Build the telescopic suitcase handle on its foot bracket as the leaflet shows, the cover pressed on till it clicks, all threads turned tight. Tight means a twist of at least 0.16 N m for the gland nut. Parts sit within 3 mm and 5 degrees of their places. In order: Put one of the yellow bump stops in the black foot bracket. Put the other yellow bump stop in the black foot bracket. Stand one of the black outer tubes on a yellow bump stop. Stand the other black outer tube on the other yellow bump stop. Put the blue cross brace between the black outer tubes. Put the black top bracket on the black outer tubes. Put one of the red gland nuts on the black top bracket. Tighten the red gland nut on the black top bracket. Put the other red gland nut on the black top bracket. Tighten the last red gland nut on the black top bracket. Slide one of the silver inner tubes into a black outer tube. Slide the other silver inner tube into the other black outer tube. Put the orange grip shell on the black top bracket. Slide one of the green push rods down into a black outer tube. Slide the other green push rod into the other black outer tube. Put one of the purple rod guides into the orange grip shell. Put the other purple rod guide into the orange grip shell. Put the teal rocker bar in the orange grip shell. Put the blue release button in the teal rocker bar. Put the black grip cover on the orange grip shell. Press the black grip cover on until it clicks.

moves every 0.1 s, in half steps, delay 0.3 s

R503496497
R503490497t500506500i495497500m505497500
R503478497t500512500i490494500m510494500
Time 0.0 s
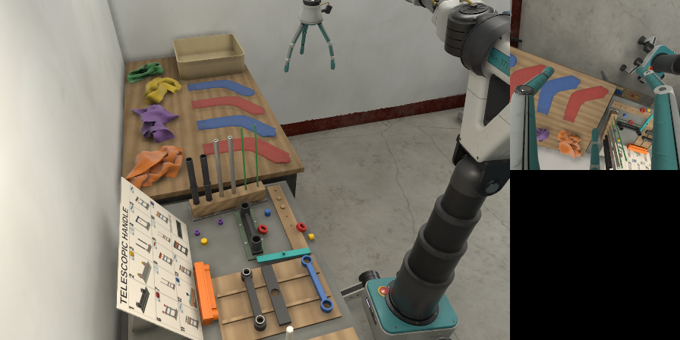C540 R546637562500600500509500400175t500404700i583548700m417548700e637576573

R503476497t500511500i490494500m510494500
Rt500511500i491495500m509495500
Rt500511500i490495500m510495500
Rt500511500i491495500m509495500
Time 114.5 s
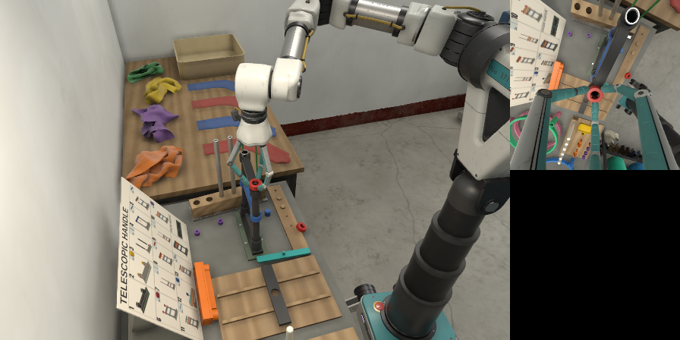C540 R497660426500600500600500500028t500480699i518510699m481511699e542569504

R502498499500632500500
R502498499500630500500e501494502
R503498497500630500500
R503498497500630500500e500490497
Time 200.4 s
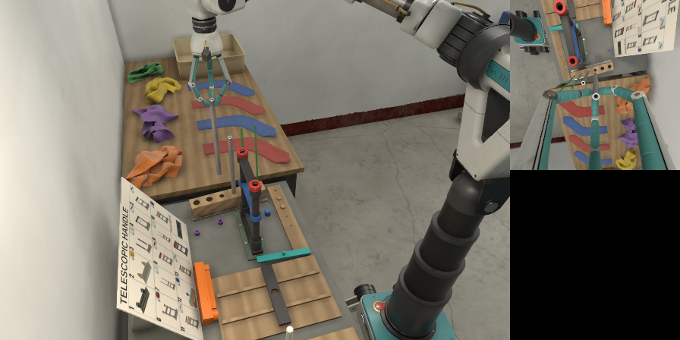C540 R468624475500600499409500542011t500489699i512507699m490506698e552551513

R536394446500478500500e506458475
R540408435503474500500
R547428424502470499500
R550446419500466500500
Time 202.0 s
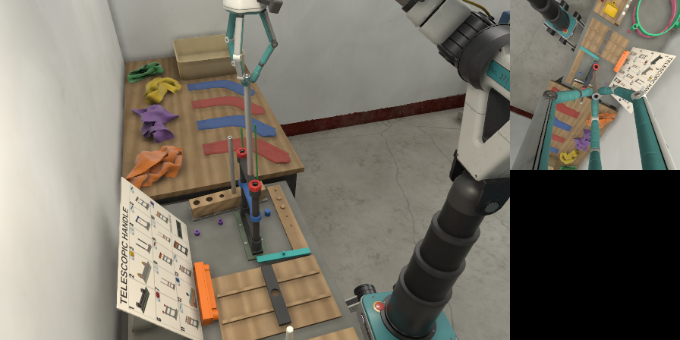C540 R495588430499600500403500477011t500489699i512507699m490506698e554532499

R507498492
hold
hold
hold
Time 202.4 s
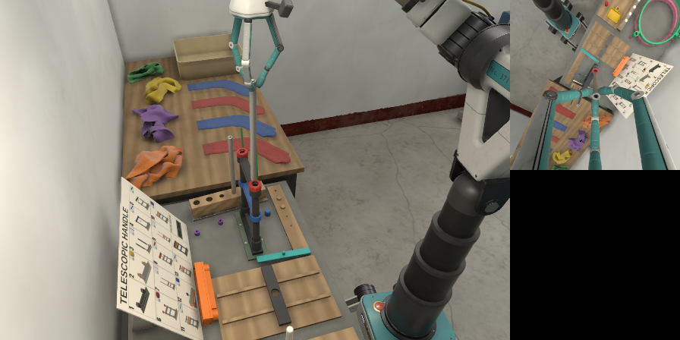C540 R497589426499600500404500471011t500489699i512507699m490506698e553532497

R502502496
R500506497i492496497m506498498
R500508497
R500508497
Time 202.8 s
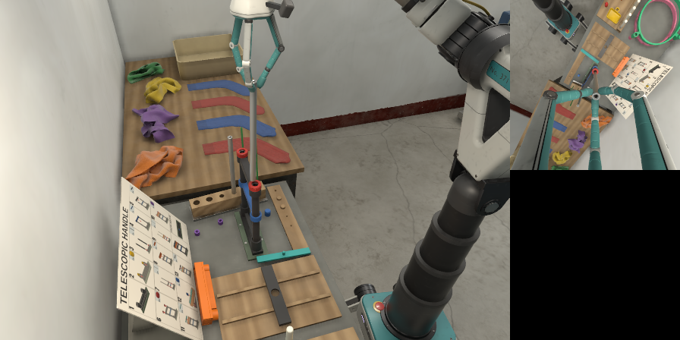C540 R498589426500600500404500471011t500489699i512507699m490506698e553532497

R503506497
R503506497
R503506497
R503508497
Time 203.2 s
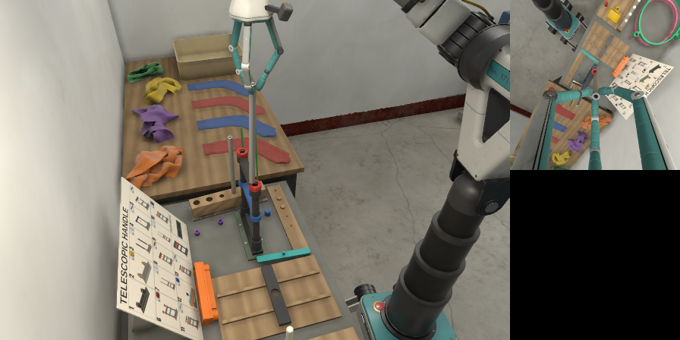C540 R497590426500600500404500471011t500489699i511507699m490506698e552532497

hold
hold
R503502497500498500500
hold
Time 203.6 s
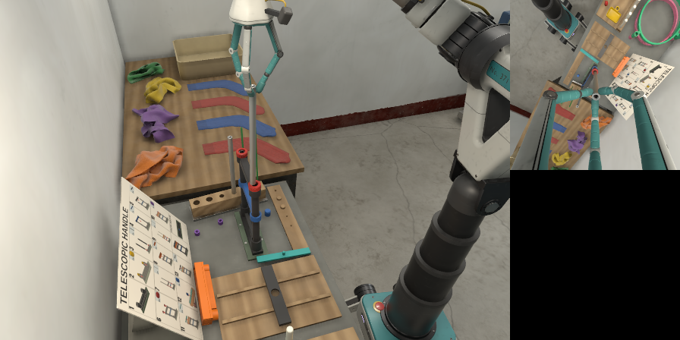C540 R497592426499600500404500472011t500489699i511507699m490506698e552533498

hold
R502498499
R502494499
R503492497
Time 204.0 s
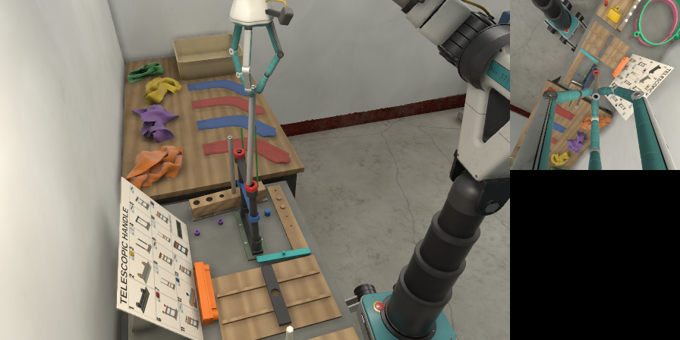C540 R497592425499600500404499471011t500489699i511507699m490506698e552533498

R503490497
hold
R503492497
hold
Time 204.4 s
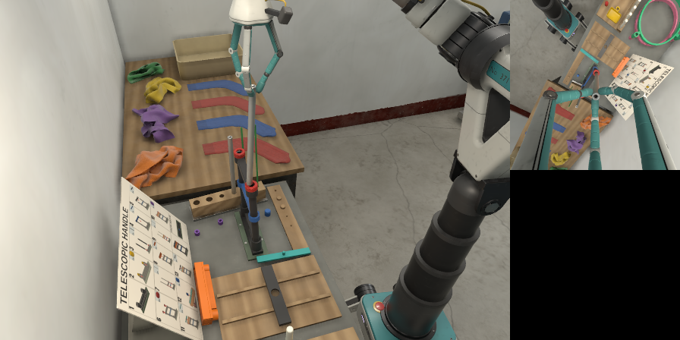C540 R497591426500600500404500471011t500489699i511507699m490506698e552533498

hold
hold
hold
hold
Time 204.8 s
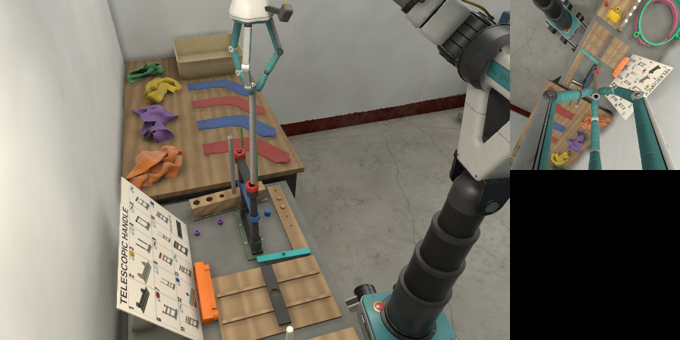C540 R497590426500600500404500471011t500489699i511507699m490506698e552533498

R502498496
hold
R502498496
R500498497
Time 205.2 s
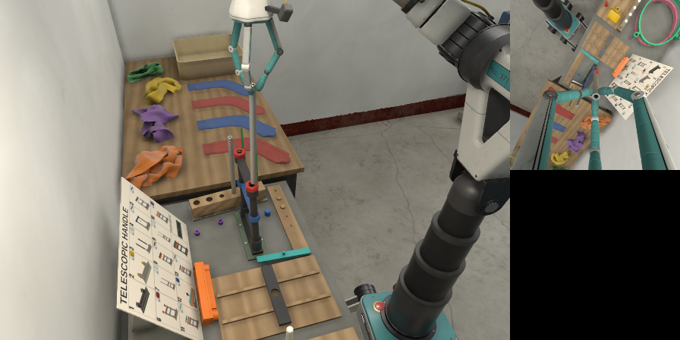C540 R497590426499600500404500471011t500489699i511507699m490506698e552533498

R499498496
hold
R501498494
hold
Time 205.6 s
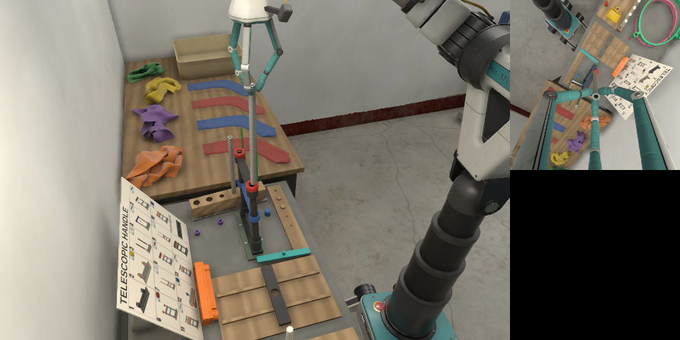C540 R497590425499600500404499471011t500489699i511507699m490506698e552533497

R502496496
R500498497
R500500497
R503504497
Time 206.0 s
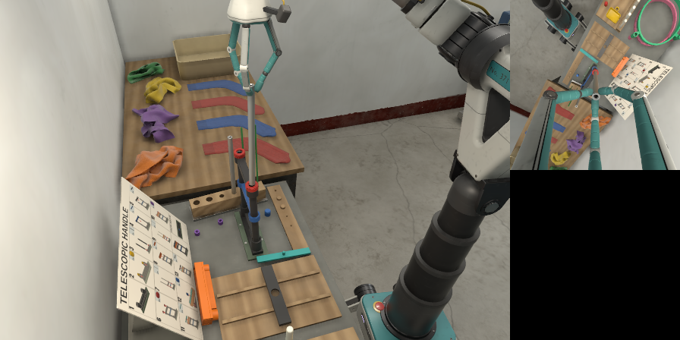C540 R496590425500600500404500471011t500489699i511507699m490506698e552533497

R503506497
R503506497
R503504497
Re503498503
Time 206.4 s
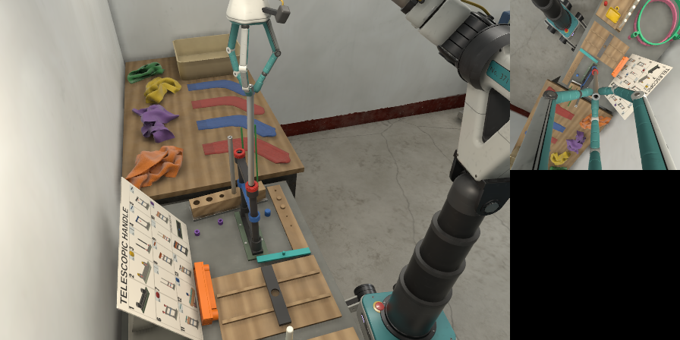C540 R496591425499600500404500471011t500489699i511507699m490506698e552533497

hold
hold
hold
R503508497
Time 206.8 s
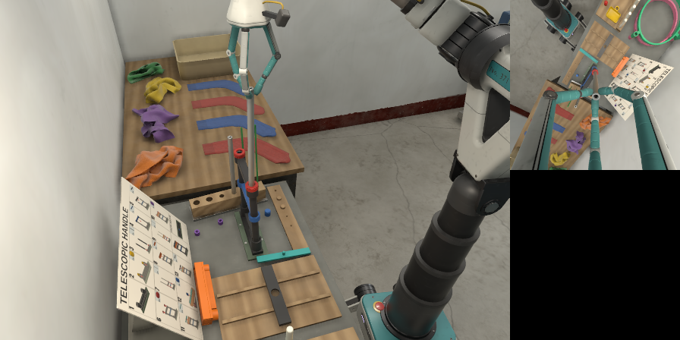C540 R496592425500600500404500471011t500489699i511507699m490506698e551534497

R503518500
R503526500
R503528500
R504528499
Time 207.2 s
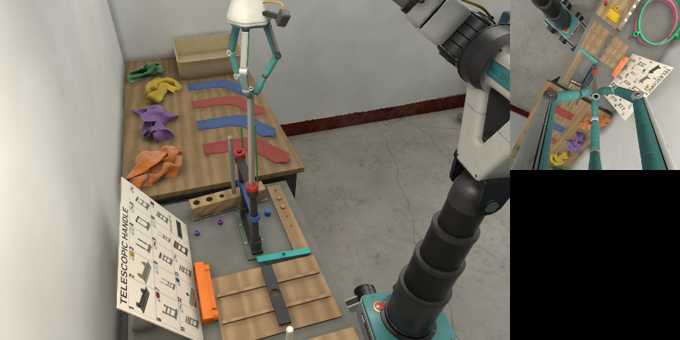C540 R496593425499600500404499471011t500489699i511507699m490506698e552533497

R504530499
R503544497
R503562497e492526512
R503580497e490532513
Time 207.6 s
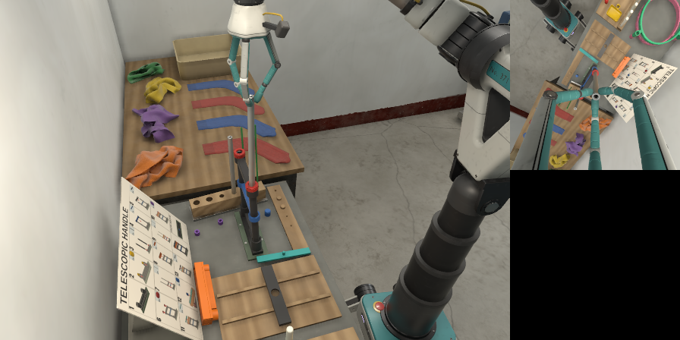C540 R496598425500600500404500471011t500489699i511507699m490506698e551536498

R502592499e488536514
R503598497
R502598499
R503598497t500503499i492496497m507499498
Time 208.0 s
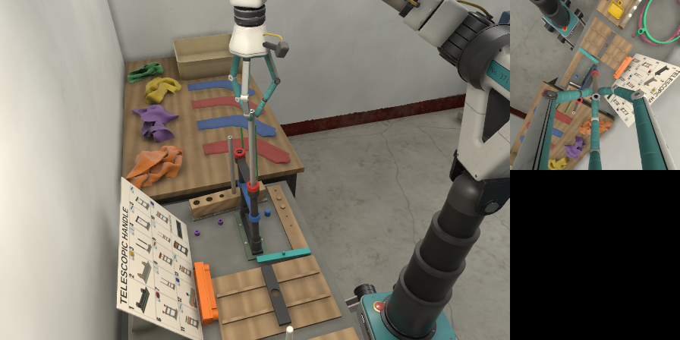C540 R496609425499600500404500471011t500489699i511507699m490506698e550540500

R503598497e486544508
R503598497e487544506
R503596497e487542503
R503586497
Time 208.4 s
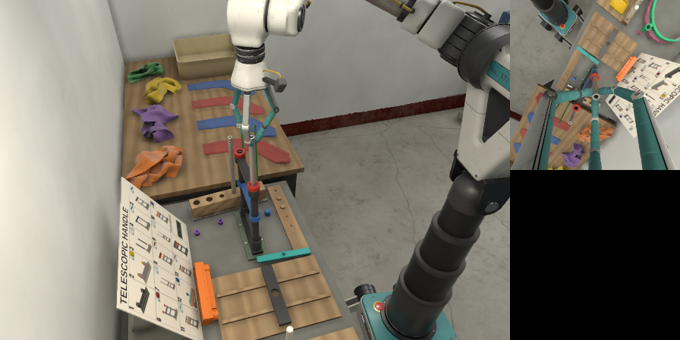C540 R496627425500600500404500471011t500489699i511507699m490506698e547547502

R503572497
R503554497
R504542499
R503532497
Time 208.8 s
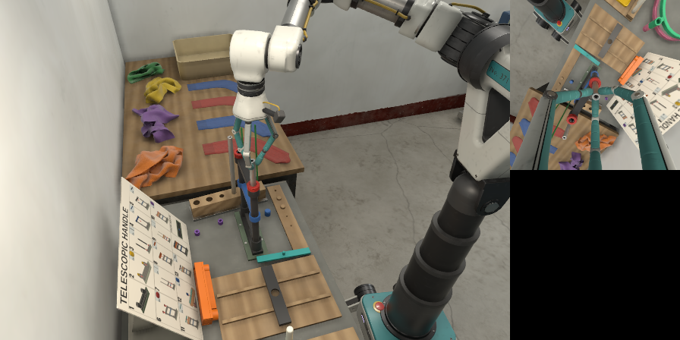C540 R496645425500600500404500471011t500489699i511507699m490507699e544555502

R503526497t500502500i494497498m505498499
R503516497t500501500i498499500m502499500
Rt500499500i501500500m500501500
Ri501501500m499501500
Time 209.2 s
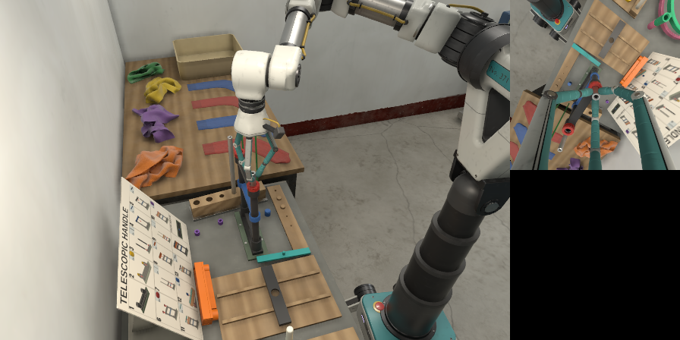C540 R496654425500600500404500471011t500489699i511507699m490507699e543559502

Rt500498500i501501500m498501500
Rt500497500i502501500m498501500
Rt500494500i504502500m496502500
Rt500494500m496502500
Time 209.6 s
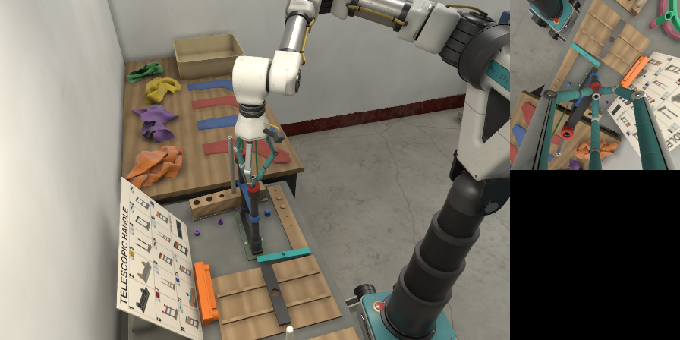C540 R496656425500600500404500471015t500488699i513508699m489507699e542561502

Rm496502500
hold
Ri501500500
Rt500499500
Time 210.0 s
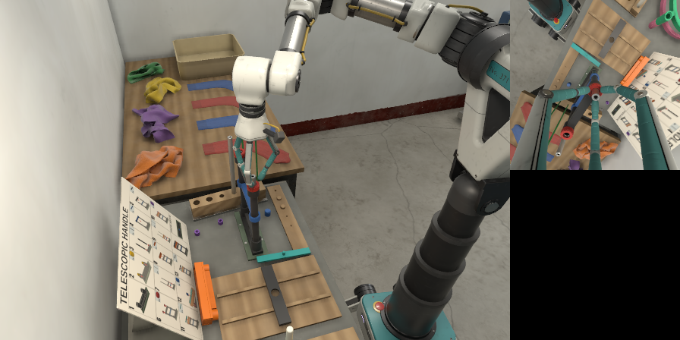C540 R496656425500600500404500471025t500481699i517510699m484509699e542561502

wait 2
R502480499
R502460499t500498500i502501500m498501500
R499434506500502500500e512470508
R495426519500504500500e518464516
R484442554500508500500
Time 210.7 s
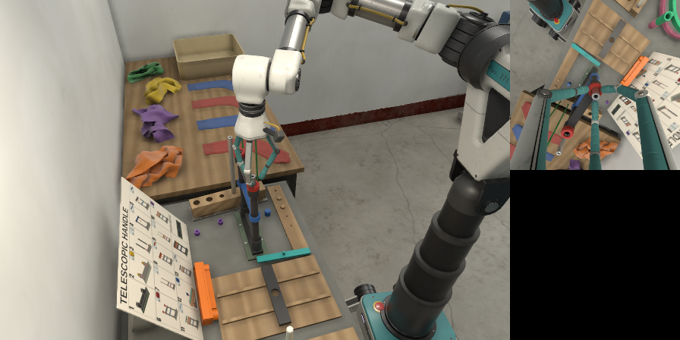C540 R496655425499600500404499471028t500479699i518510699m483510699e542560502

R473470588500512500500
R465492610500514500500
R462498618500514500500e532516559
R462498618502516499500e533512553
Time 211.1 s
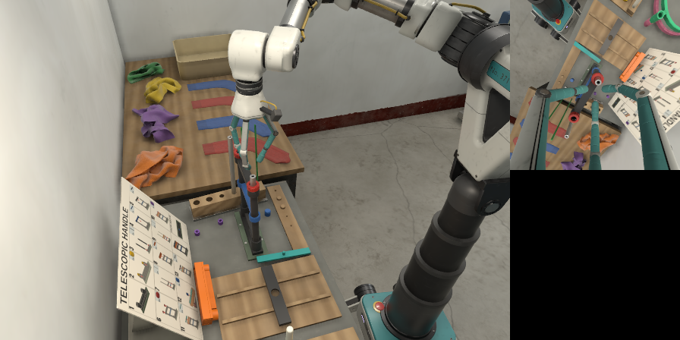C540 R494644431499600500403499474032t500477699i519511699m481511699e546555505

R463498617502516499500e530512547
R462498615501516502500e529512543
R462500615501514502500
R464506608501514502500
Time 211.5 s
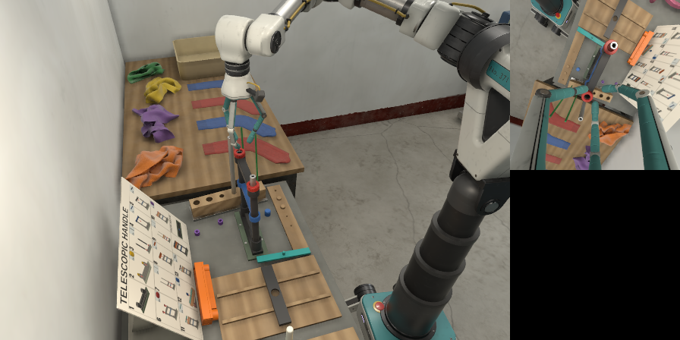C540 R487644453500600499401500483032t500477699i519511699m481511699e552557516

R470514596502512499500
R480532562502508499500
R491546528
R501544504501502502500
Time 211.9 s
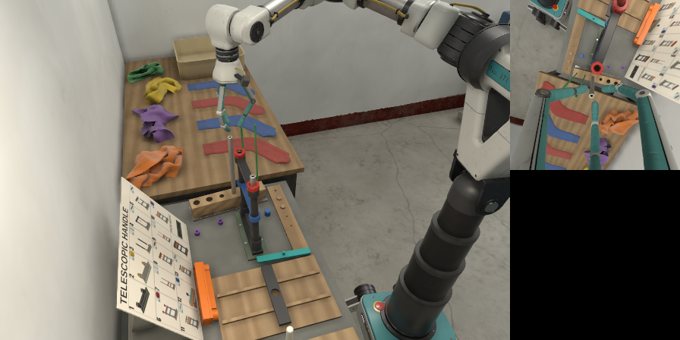C540 R480645474500600499400500492032t500477699i519511699m481511699e557560523

R503530497e497510500
R503516497
R503508497
hold
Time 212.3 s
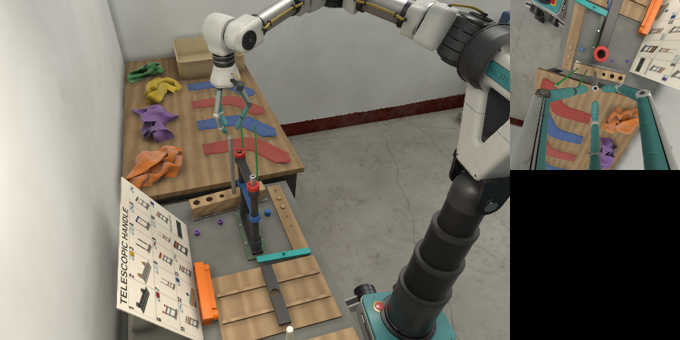C540 R478652480500600500400500495032t500477699i519511699m481511699e557564525

R503500497
hold
hold
R502508496
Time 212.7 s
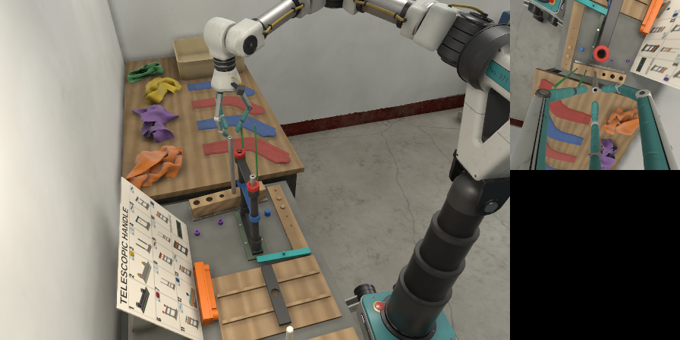C540 R478654480500600500400500495032t500477699i519511699m481511699e557564525

R502520496
R503532497
R502536499500498500500
R503534497
R503526497
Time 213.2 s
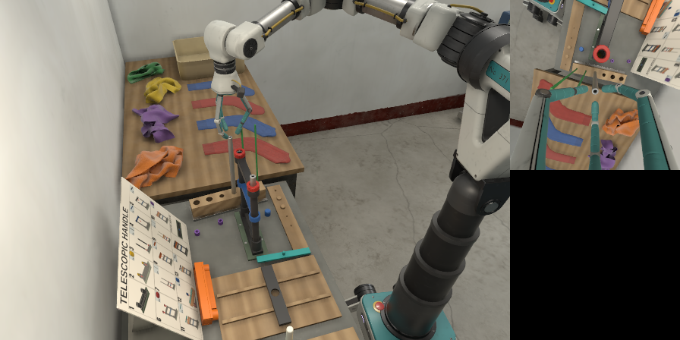C540 R478657480500600500400500495032t500477699i519511699m481511699e557565525

R503514497501500502500
hold
hold
R503498497t500502500i498499500m502499500
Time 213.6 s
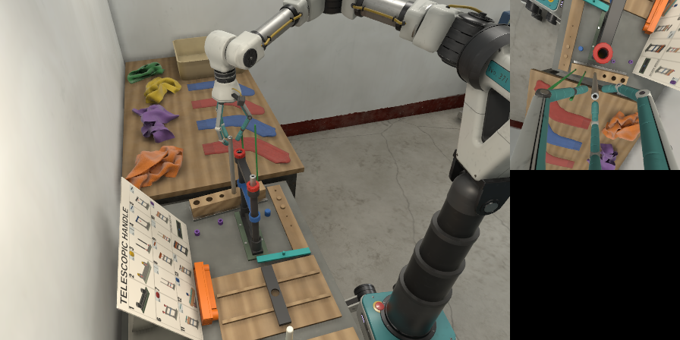C540 R478663480500600500400500494032t500477699i519511699m481511699e556568524

Rt500508500i493496500m507496500
Rt500503500i499499500m501499500
Rt500504499i494497498m506496498
Rt500501500i498499500m501499500
Rt500503501i497499501m503498501
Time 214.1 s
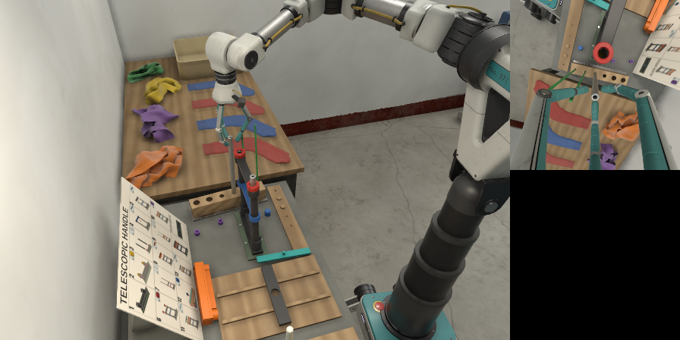C540 R478664480500600500400500495026t500481699i517510699m483510699e556568524

Rt500503501i498499501m502499501
Rt500504500i497498500m503498500
Rt500504498i494496498m505497498
Rt500506498i492495497m508495497
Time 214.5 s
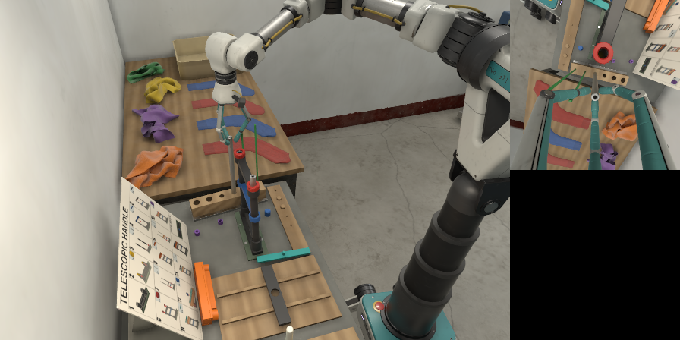C540 R478664480500600500400500495018t500484699i513508699m487508699e556568524

hold
hold
R503482497
R502466496
R502444496e506476501
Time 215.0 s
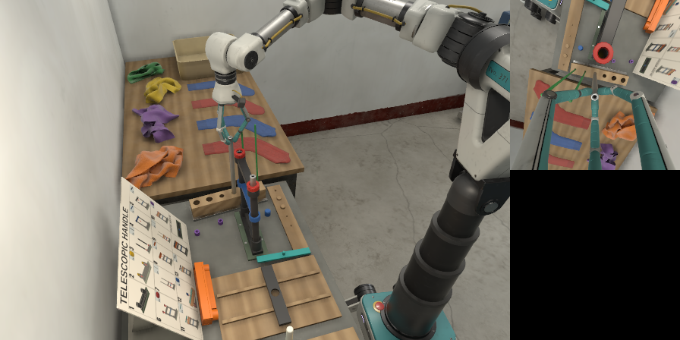C540 R478664480500600500400500495012t500488699i510506699m489506699e556568524

R505428496
R503406497
R503390497
R502380499e509456495
